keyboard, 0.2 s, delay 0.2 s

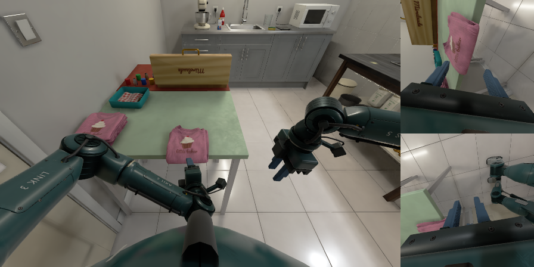R 223 396 259, -14 99 0, 0 0 -100, 30. L -41 498 327, -19 48 86, 1 88 -48, 77. Base. Head 0 43. Camera 1348, 0 68 73, 100 0 0

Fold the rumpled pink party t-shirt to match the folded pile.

L> d2 f11 w6 i4 q2 j1
